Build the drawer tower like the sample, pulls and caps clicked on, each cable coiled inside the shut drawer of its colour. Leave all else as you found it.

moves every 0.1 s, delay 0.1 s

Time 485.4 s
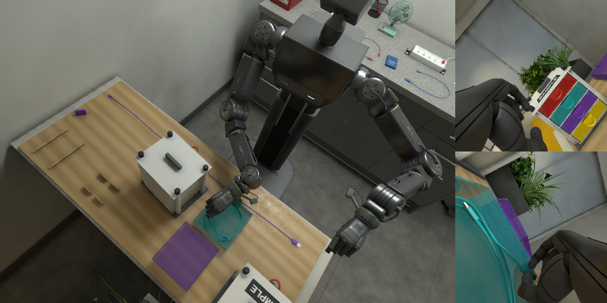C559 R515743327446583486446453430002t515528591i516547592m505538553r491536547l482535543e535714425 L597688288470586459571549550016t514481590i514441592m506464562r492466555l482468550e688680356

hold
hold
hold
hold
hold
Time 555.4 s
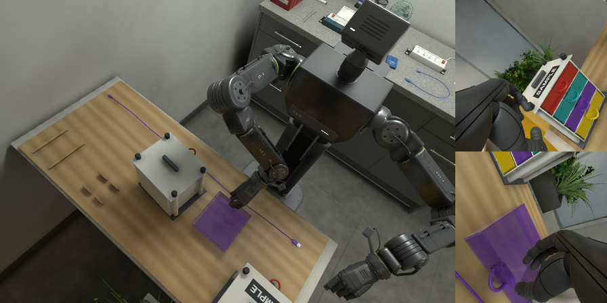C559 R539731337465592516445494417025t513520605i520557606m505558606r491534555l482533549e520640380 L594689266472594478586534537016t514481590i514441592m506464562r492466555l482468550e693674311

hold
hold
B499499500
B496493502
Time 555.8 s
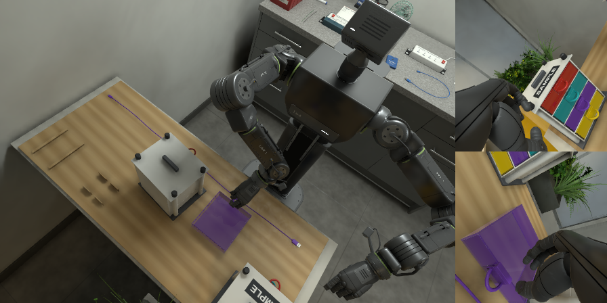C559 R539730338465592516445494417024t513521605i520557606m505558606r491534555l482533549e521637380 L594689266472594478586534537016t514481590i514441592m506464562r492466555l482468550e693674311

B488482506
B480470511
B474460514
B470454516
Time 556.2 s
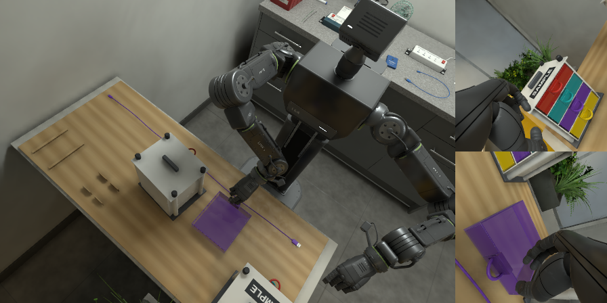C559 R537730346464592516447494416024t513521605i520557606m505558606r491534555l482533549e517637391 L594690275473594478585534540016t514481590i514441592m506464562r492466555l482468550e692673327

B468452516
R500500499 B470454516
B474459514
B480468511
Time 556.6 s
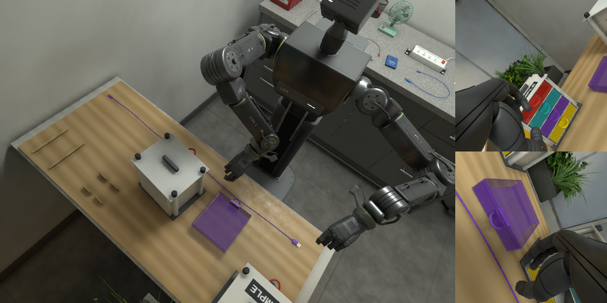C559 R532729366464592514451493413024t513521605i520557606m505558606r491534555l482533549e512637408 L593689299474594476583534543016t514481590i514441592m506464562r492466555l482468550e688674353

B487480507
hold
hold
hold
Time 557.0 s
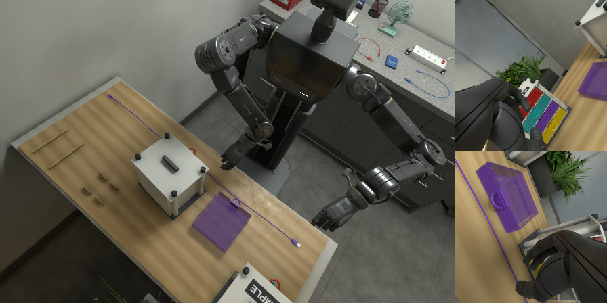C559 R530729373464592513452493412024t513521605i520557606m505558606r491534555l482533549e510637413 L592689307474594476583534545016t514481590i514441592m506464562r492466555l482468550e687674360

hold
hold
hold
hold
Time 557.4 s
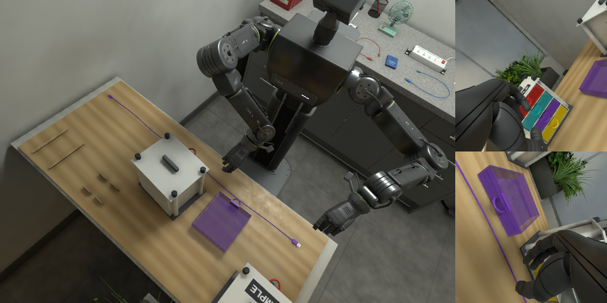C559 R531730371463592513452494412024t513521605i520557606m505558606r491534555l482533549e510637412 L593690305474594476582534545016t514481590i514441592m506464562r492466555l482468550e687674359

hold
hold
hold
hold
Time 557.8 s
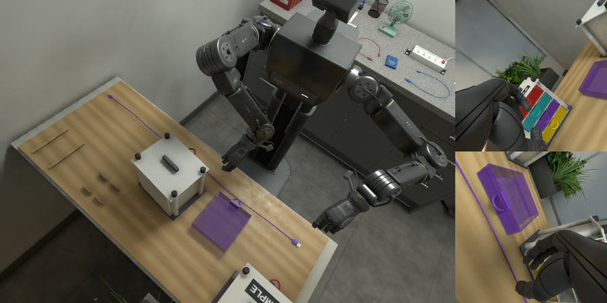C559 R531730372463592513452494412024t513521605i520557606m505558606r491534555l482533549e510637413 L592689305474594476583534545016t514481590i514441592m506464562r492466555l482468550e687674360

hold
Ri500501500
Rt500496501i499506501m500496497
Rt499486502i497516502m499485487
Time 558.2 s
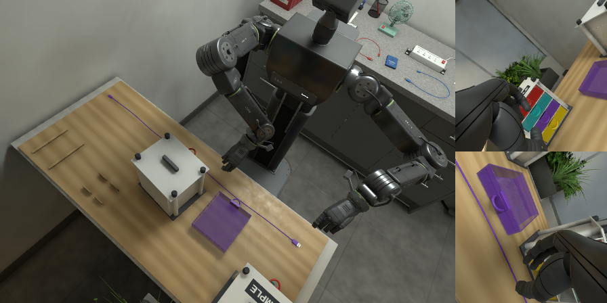C559 R531729372463592513452494412024t513521605i520557606m505558606r491534555l482533549e510637413 L592689306474594476583534545016t514481590i514441592m506464562r492466555l482468550e687674360

Rt500476500i497525500m499481473
Rt500474498i494524497m500485465
Ri495516496m501493474
Rt500490498m501499486
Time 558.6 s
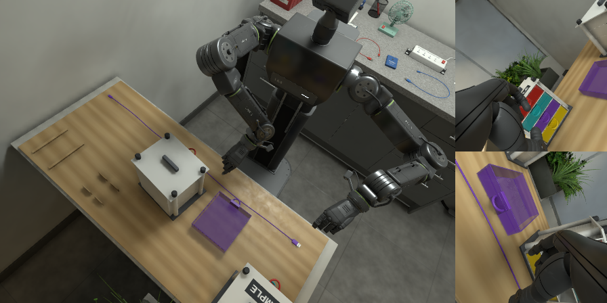C559 R531730372463592513452494412048t512499606i517582606m504538578r491534555l482533549e510637413 L592689305474594476582534545016t514481590i514441592m506464562r492466555l482468550e687674360

Rm501500493
hold
R499499502500500499500t500507501i499497501 L500501502
R496496506501502497500t500511498i499492501 L500507502501498499500
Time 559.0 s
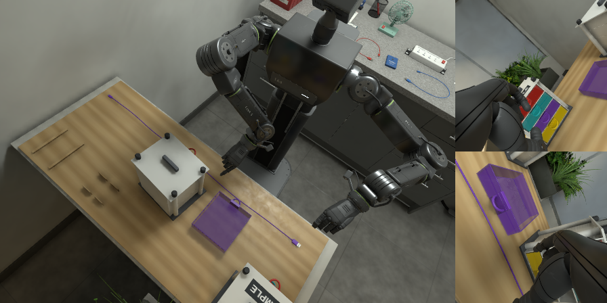C559 R531730372463592513452494412061t512490603i513589604m505537563r491534555l482533549e510637413 L592689305474594476583534545016t514481590i514441592m506464562r492466555l482468550e687674360

R491492512503505492500t500514493i500488496 L500516501502496497500
R482486523507511485500t500513487i500489492 L501530501505493495500
R474480532509516478500t500510489i500489487 L501545500507490493500
R466474542510521471500t501511493i501490490e447483568 L502559500509487491500
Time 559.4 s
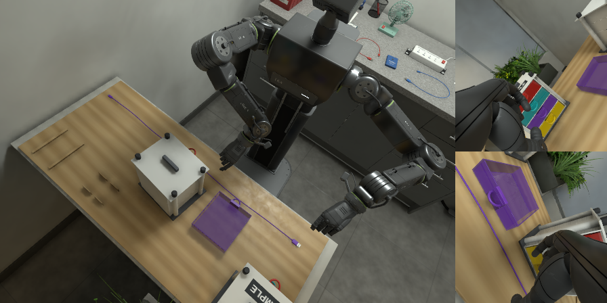C559 R528727376472594519447501415038t513505597i513576601m505537562r491534555l482533549e504635418 L593695305478595478581531549016t514481590i514441592m506464562r492466555l482468550e687675360

R461471547509523468500t501510497i501490494 L503568500511485490500
R457473549505522471500t501506499i501490499 L503572500512483490500
R454478549502518477500t500503500i500495500e457515597 L504570500512483491500
R448486547498510486500i500496500 L503561500510485493500
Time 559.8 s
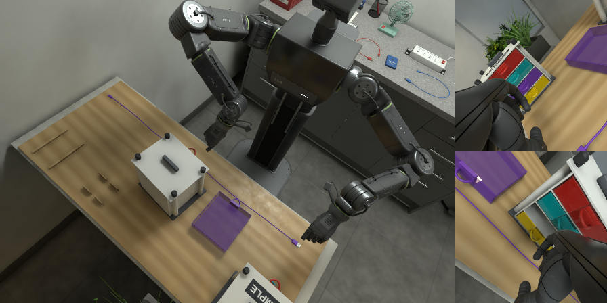C559 R514717393517594530432533435019t514517590i514561592m505537562r491534555l482533549e481632453 L594721305493599490572513568016t514481590i514441592m506464562r492466555l482468550e681687359

R443492545495502495500i500498500e478533594 L503549500509488494500
R439498544492497502500t500501500e489540592 L502533500506492496500
R437500543491494506500t500499500e500543587 L502518500
R436502543490492508500t501504499i501495499m500500499r500500499e510547584 L501508501501498499500
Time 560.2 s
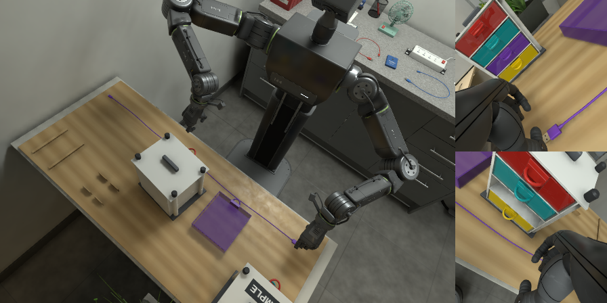C559 R497714406525594524432535435017t513518591i514559592m505537562r491534555l482533549e475641478 L595736305499600499563501577016t514481590i514441592m506464562r492466555l482468550e677692360

R436502542490492508500t501502500i500500499m500500501r501500500
R435502543490492508500i500501500m500500501r500500501
R434502542489492508500r500500501
R435502542489491507500
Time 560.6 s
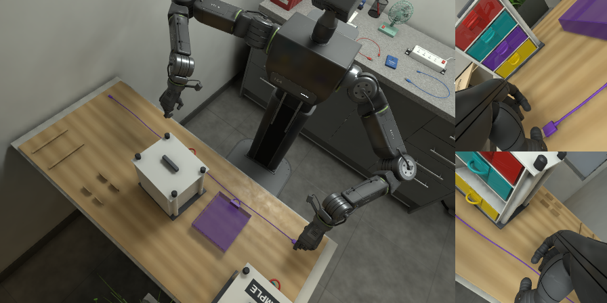C559 R471715421515598512438518424014t514520591i514558591m505537563r492534556l482533549e483659512 L595739305500600500562500578016t514481590i514441592m506464562r492466555l482468550e676693360

R436503542489491507500e525523535
R436502541488491506500
R436503541488491506500
R436504540489492506500
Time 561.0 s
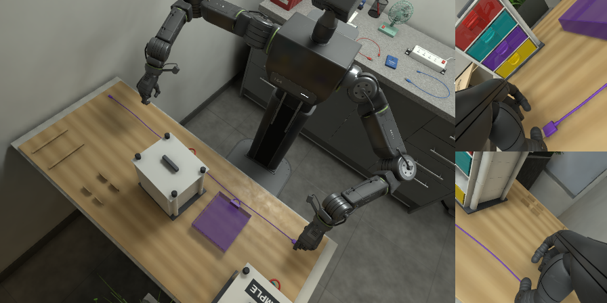C559 R450716433508600501445505417014t514520591i514559591m505537563r492534556l482533549e489664521 L595739305500600500562500578016t514481590i514441592m506464562r492466555l482468550e676693360

R437507539490493506500
R439514536e489491487
R441522533498500504500e480484477
R444532529503505503500
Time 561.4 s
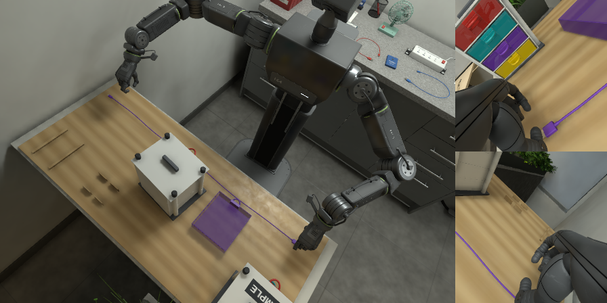C559 R427719446503599488452491413015t514520591i514559591m505537563r492534556l482533549e490665522 L595738305500600500562500578016t514481590i514441592m506464562r492466555l482468550e676693360

R447539525507508502500
R453539520509509501500e473500450 Le499501500
R460534515509509501500e480513452
R474528510507507500500e486518462
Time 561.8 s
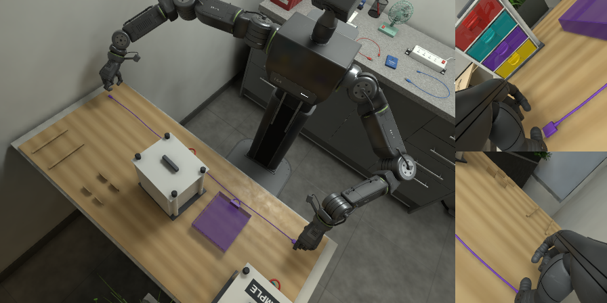C559 R407731456501600493445495416015t514520591i514559591m505537563r492534556l482533549e481660507 L595738305500600500562500578016t514481590i514441592m506464562r492466555l482468550e676693360

R485520506
R494510502502502500500
hold
R502501499
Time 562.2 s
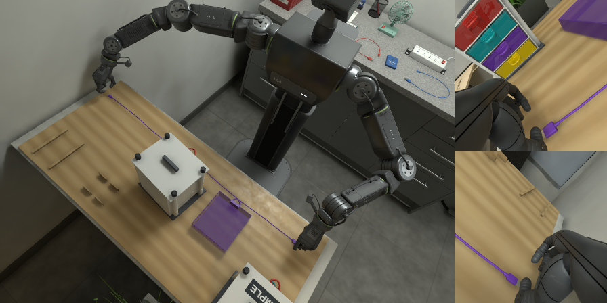C559 R399739460501600499440500420015t514520591i514559591m505537563r492534556l482533549e477665496 L595738305500600500562500578016t514481590i514441592m506464562r492466555l482468550e676693360

hold
hold
hold
hold
R502499499
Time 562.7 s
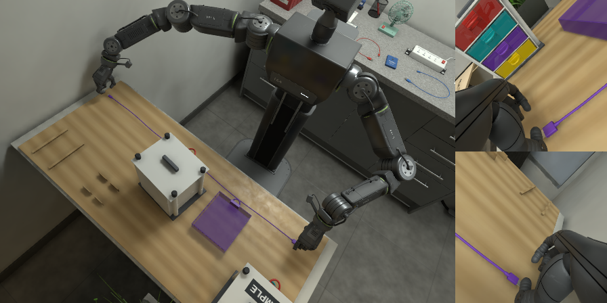C559 R399739459500600500440500420015t514520591i514559591m505537563r492534556l482533549e477665496 L595738305500600500562500578016t514481590i514441592m506464562r492466555l482468550e676693360

R503499499
hold
hold
hold
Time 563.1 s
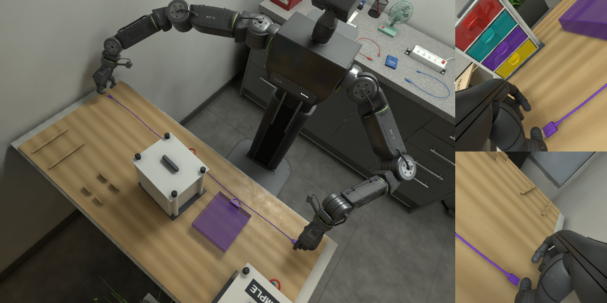C559 R400739459500600500440500420015t514520591i514559591m505537563r492534556l482533549e477665497 L595738305500600500562500578016t514481590i514441592m506464562r492466555l482468550e676693360

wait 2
Re503506503
hold
Re504511505
R501498500
